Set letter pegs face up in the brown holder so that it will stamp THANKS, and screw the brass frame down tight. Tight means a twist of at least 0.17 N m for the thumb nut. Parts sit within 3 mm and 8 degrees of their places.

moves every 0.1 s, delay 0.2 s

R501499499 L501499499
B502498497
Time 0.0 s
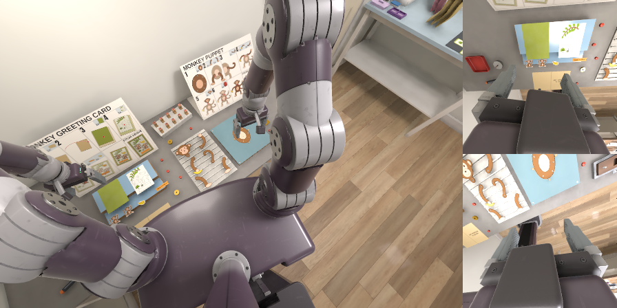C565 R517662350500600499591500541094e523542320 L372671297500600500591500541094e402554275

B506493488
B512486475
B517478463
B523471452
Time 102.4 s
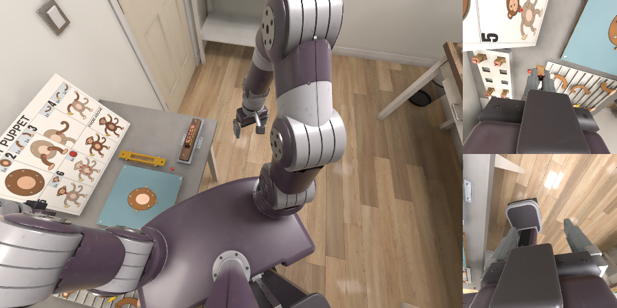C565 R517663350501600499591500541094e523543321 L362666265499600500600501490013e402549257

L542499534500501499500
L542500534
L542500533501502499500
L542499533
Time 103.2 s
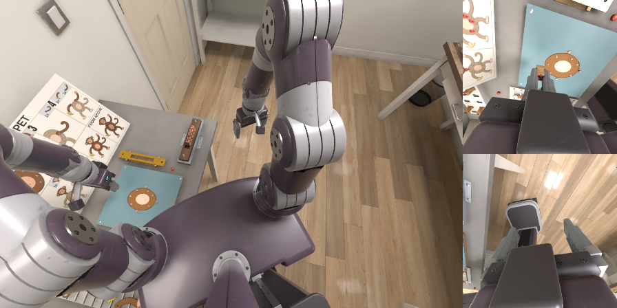C565 R517663350501600499591500541094e523543321 L399666297498600499599502486013e420546273

L542500534501501498500
L542500534501501498500
L541499534501501499500
L541499534501501499500
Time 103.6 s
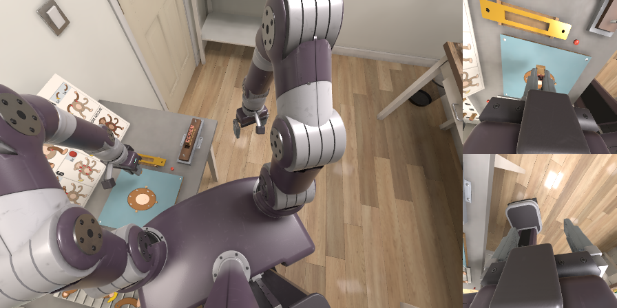C565 R517663350500600499591500541094e523543320 L416666311498600499599501484013e430547281

L542499534501502499500
L542499534
L541499533501501499500
L538500531
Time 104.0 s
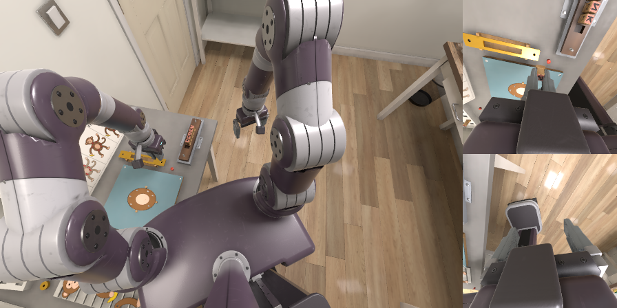C565 R517663350500600499591500541094e523543320 L434666326498600499598501483013e439549289

L533503527500501499500
L522510518
L511518509501501499500
L504522504
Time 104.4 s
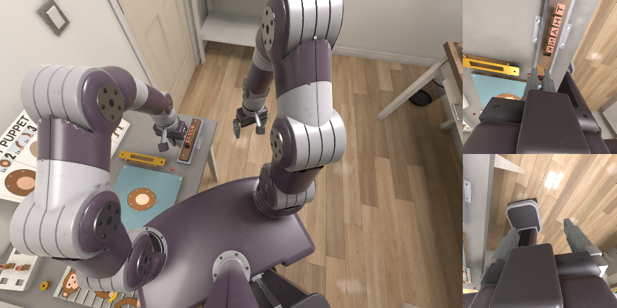C565 R517663350500600499591500541094e523543320 L449666339498600499598501481013e448554296

L500520501
L499512499
hold
hold
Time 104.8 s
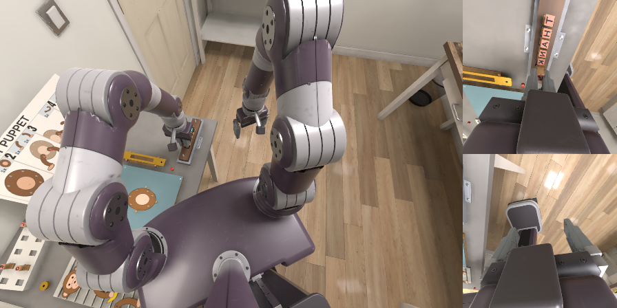C565 R517663350500600499591500541094e523542320 L453675342499600499598501480013e450561301

L500499499
hold
hold
hold
hold
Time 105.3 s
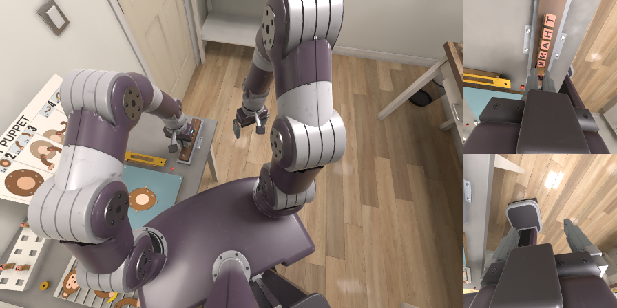C565 R517663350500600499591500541094e523543320 L452676342499600500598501480013e450561302

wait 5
L499499498
hold
hold
L499500499
hold
hold
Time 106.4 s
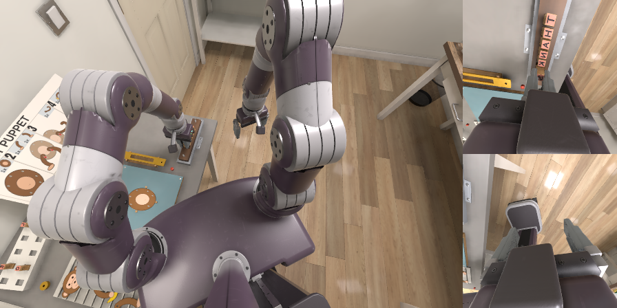C565 R517663350500600499591500541094e523543320 L452676342499600500598501480013e450561302

L500500499
L500502499500500499500
L499503499
L499504499
L500505499
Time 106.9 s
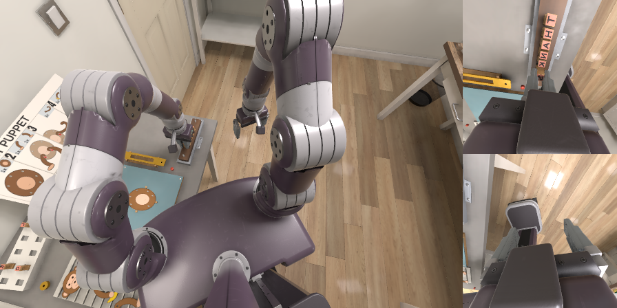C565 R517663350500600499591500541094e523543320 L452677342500600500598500480013e449562302

L500505499
L500505499
L500506499
L500505499
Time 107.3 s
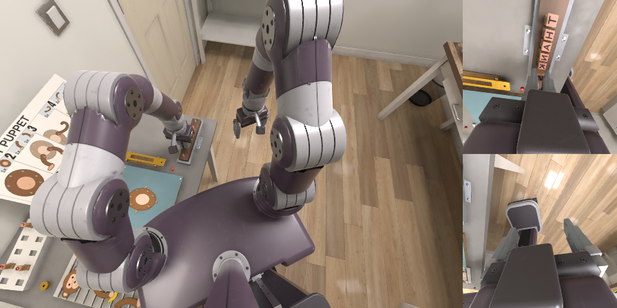C565 R517663350500600499591500541094e523543320 L452679342500600500598500480013e449563303

L500504499
hold
hold
hold
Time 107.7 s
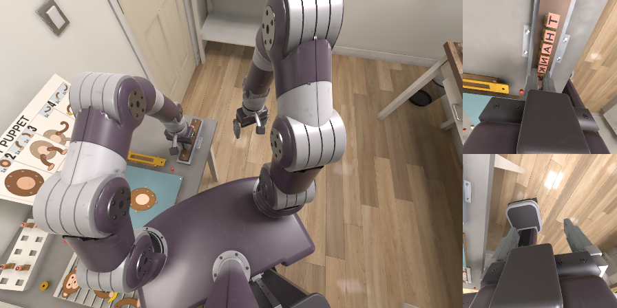C565 R517663350500600499591500541094e523543320 L452681342500600500598500480013e449565304

L499500499501499500523
hold
L500499498500500500500
hold
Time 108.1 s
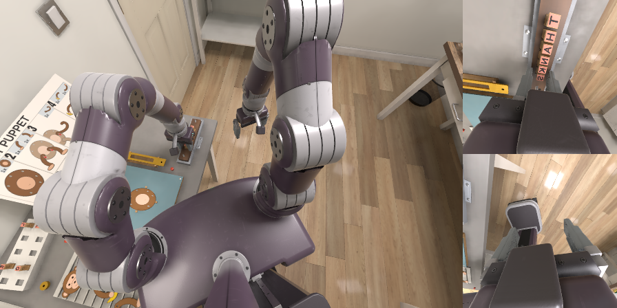C565 R517663350500600499591500541094e523543320 L452682342500600500598500481036e449565304

L500492499
L498480499
L495477498500496500508
L490483496500490500500
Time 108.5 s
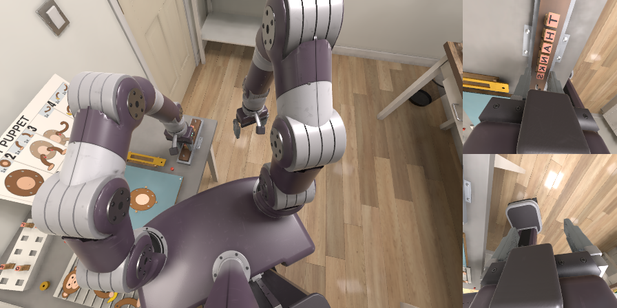C565 R517663350500600499591500541094e523543320 L452680342500600500598500481036e449564304

L480491495500480500500
L468497493500469500500
L460501490500462500500
L456502489500458501500
